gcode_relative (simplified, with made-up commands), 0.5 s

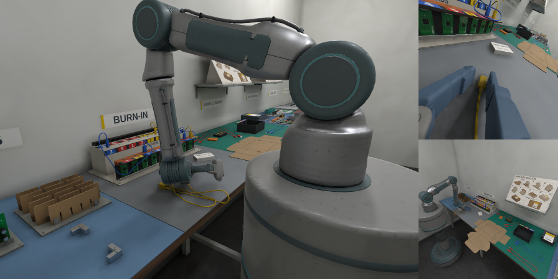R 503 -178 821, 44 -81 -40, -85 -51 10, 27. Base. Camera -19 468 1177, 54 -80 -27, -83 -56 0

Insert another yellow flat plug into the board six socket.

G91 G1 X0.7 Y0.1 Z-0.1 A0.0 B0.0 C0.0 S0.0
